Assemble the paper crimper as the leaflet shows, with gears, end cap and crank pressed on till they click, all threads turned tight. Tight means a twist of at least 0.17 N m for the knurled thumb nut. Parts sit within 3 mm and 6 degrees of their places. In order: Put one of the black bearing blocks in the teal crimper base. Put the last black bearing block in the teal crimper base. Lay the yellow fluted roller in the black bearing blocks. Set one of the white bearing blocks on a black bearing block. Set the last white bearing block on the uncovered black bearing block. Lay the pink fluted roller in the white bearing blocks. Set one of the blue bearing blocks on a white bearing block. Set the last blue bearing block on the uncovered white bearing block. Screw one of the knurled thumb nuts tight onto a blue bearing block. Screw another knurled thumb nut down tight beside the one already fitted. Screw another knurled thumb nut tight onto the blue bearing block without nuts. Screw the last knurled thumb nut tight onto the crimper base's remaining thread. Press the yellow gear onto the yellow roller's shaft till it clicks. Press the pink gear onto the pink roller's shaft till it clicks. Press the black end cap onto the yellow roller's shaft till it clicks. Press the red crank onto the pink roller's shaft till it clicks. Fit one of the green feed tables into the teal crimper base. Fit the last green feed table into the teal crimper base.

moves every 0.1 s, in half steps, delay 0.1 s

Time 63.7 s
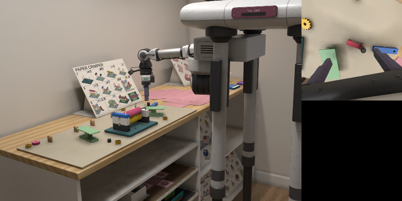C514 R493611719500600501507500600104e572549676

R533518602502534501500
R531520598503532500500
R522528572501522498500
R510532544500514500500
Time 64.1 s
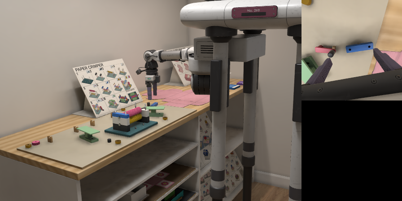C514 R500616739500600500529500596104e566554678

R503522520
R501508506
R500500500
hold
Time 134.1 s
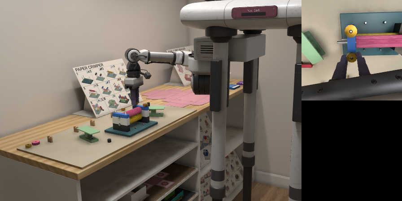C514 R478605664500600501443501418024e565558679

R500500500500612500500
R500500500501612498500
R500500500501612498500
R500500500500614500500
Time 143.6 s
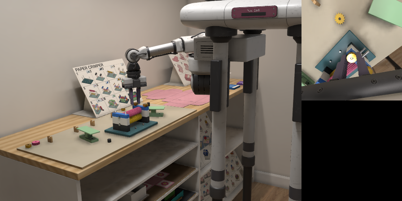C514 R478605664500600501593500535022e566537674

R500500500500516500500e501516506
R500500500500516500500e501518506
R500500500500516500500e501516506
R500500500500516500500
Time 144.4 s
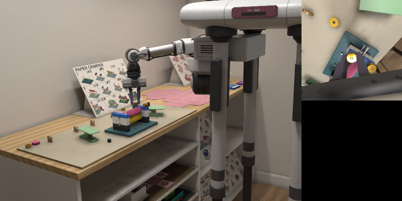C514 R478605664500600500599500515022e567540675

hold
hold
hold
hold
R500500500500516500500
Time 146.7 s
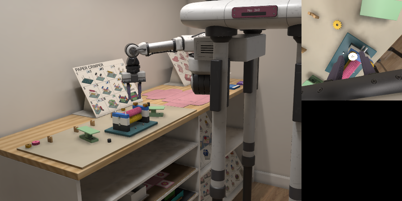C514 R475599672500600500594500535045e565539675

R468524590500426500500
R467528592502426501500
R467530592502426501500
R468532593502424501500
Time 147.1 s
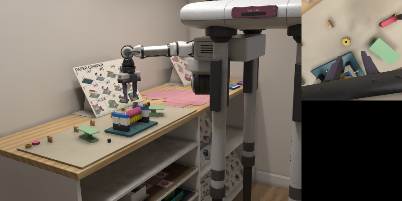C514 R469604689500600500566500575046e558548678

R468532593502424501500
R468530593502426501500
R467530592502426501500
R467532592502426501500
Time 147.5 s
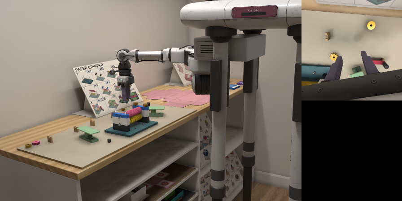C514 R462610709500600500517500599046e547555679

R467532592502426501500
R474534575502440501500
R484536547503460502500
R491530526503480502500
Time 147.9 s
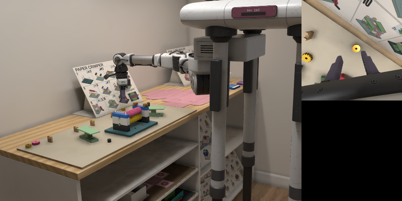C514 R457618724499600500474500597046e535561678

R496516509
hold
R500500500
R500500500500500500500
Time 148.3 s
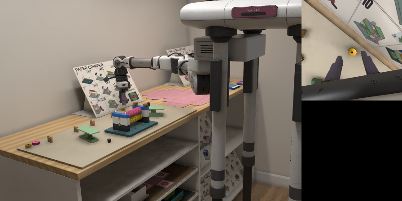C514 R457620726499600501471499596046e534562678

R500500500
hold
R499508502
R499526502
R499538502
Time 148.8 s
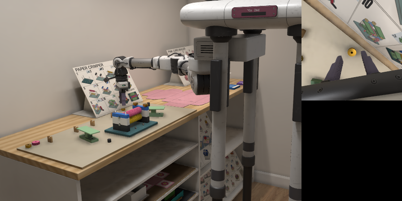C514 R457622726499600501471499596046e534563678

R500538500
R500528500500500500460
R500514500500500500460
R500504500500500500460
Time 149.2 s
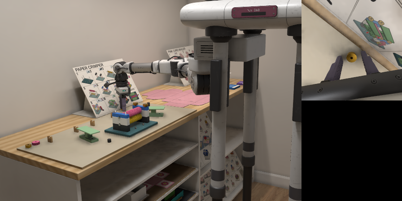C514 R457628726499600500471499596039e533566678

R500500500500500500461
hold
hold
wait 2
R499474492500492500500
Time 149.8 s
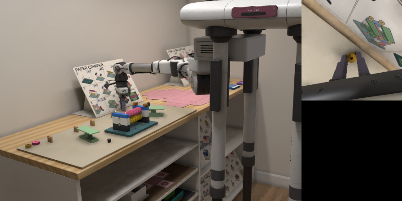C514 R457628726499600500471499596023e533566678

R501450478500480500500
R501446447500452500500
R502458418500422500500
R501468402500408500500
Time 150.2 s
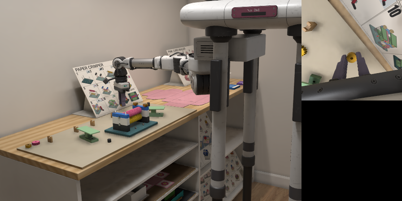C514 R456618715499600501440498580023e539560679

R501472398498406499500
R500472397498406499500
R500472397498404499500
R500474397498404499500
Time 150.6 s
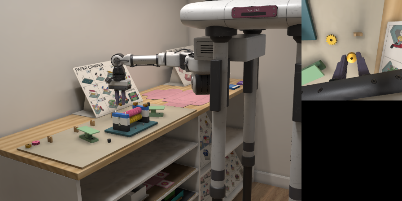C514 R456612693499600501403499523023e546557679

R501472398498404499500
R501472398498404499500e500500500
R500472397498404499500
R500474397498406499500
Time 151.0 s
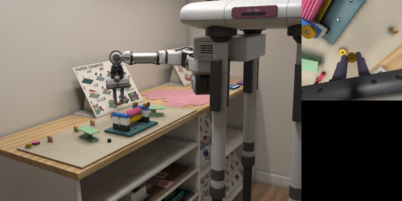C514 R456607672500600501411500453023e546556679

R501474398500406500500
R500474400500406500500
R499474398498406499500
R499472398498406499500
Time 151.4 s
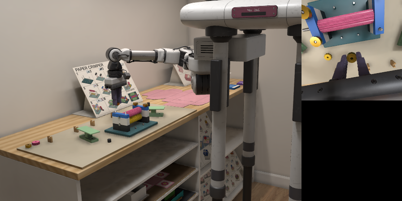C514 R456601650500600501463501407023e541554678

R501476402500410500500
R502496428500432500500
R501516454498456499500
R500516480498480499500
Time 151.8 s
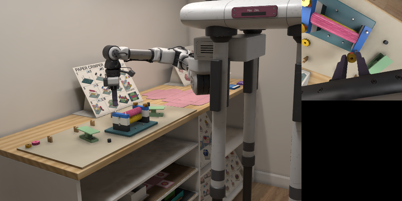C514 R456600634500600501514501401023e534555677

R499506494500494500500
hold
hold
R498502499
R500506497
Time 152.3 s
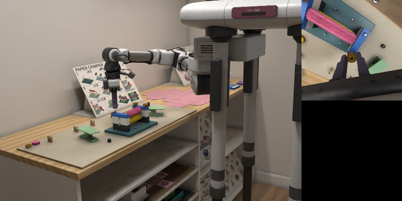C514 R456601633500600501516501401023e533555677

R500508497
R500508500
R500510500
R500510500
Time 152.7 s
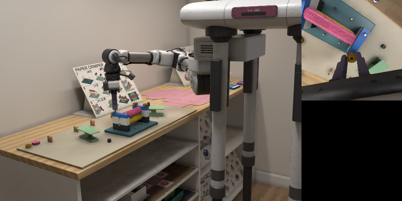C514 R456603632500600501516501401023e533556677

R500510500
R500512500
R500510500
hold
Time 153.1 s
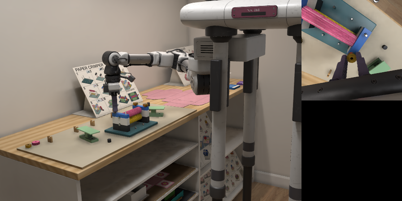C514 R456605633500600501516501401022e533557677

hold
R500502500500546500500
R500502500500592500500
R500502500500612500500
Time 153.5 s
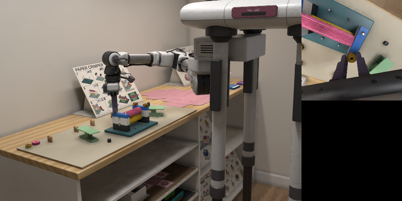C514 R456605633500600501474501404022e533556677

R500502500500614500500
R500502500500612500500
R500502500500612500500
R500502500500612500500
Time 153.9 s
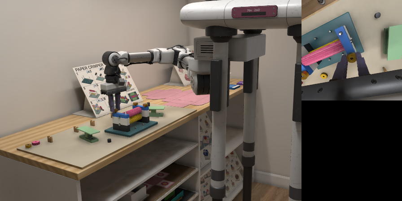C514 R456605633500600500411500455022e534551677

R500502500502614501500
R500502500502614501500
R500502500500612500500
R500502500500612500500
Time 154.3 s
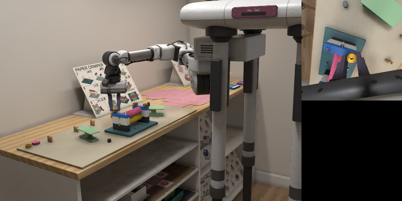C514 R456605633500600500404500526022e535545676

R500502500501612498500
R500502500500614500500
R500502500500614500500
R500502500501612498500e499482494
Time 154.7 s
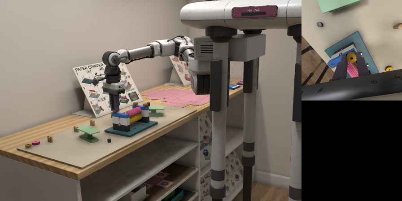C514 R456605633500600500455500590022e536538674

R500502500501612498500e499504502
R500502500501612498500e498498499
R500502500503612500500e497502500
R500502500503614500500e498508503
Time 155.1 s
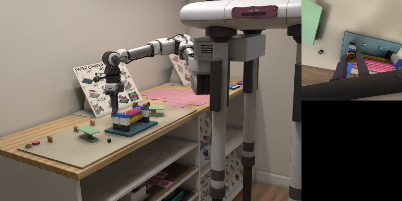C514 R456605633500600501546499589022e536538674

R500500500500614500500
R500500500500612500500e500502500
R500500500501612498500e497504500
R500500500500612500500e498498499
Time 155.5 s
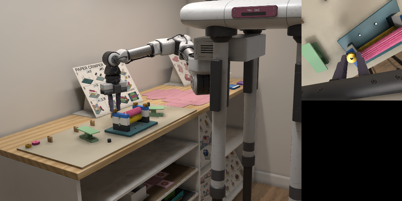C514 R456605633500600500597500526022e536539674

R500500500501614498515e496508502
R500500500501614498500
R500500500500604500500
R500500500500566500500
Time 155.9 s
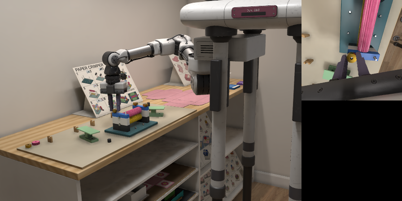C514 R456605633500600500587500451037e536537673

hold
R500500500500504500500
hold
R500500500
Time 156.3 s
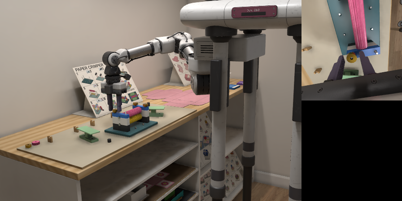C514 R456605633500600500584500446037e536536673

hold
hold
R500500500500452500500
R500500500500404500500e495536511
R500500500500386500500
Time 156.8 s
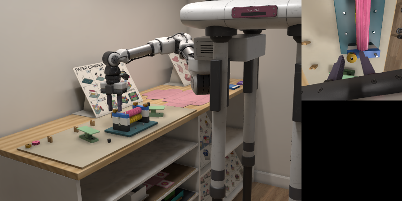C514 R456605633500600500598500478037e536539674

R497500500500386500500
R500500500500386500500
R500500500500386500500
R500500500500384500500
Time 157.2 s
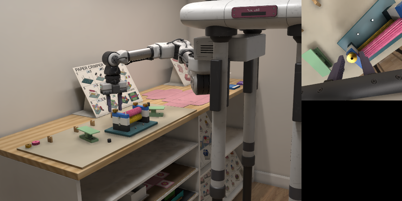C514 R456605633500600501574500567037e535546676

R500500500500384500500
R500500500500386500500e494534505
R500500500500386500500
R500500500498384499500
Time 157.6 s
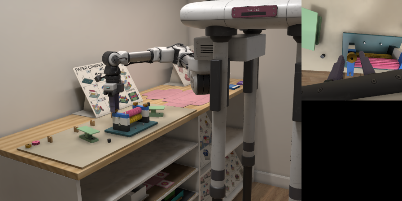C514 R456605633500600501509499600037e534552677

R500500500500384500500
R500500500500386500500
R500500500500386500500
R500500500500384500500
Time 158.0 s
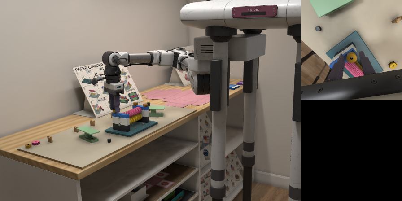C514 R456605633500600501423499564037e533556677

R500500500500384500500
R498500499498386499500
R500500500498386499500
R500500500500384500500e503490500
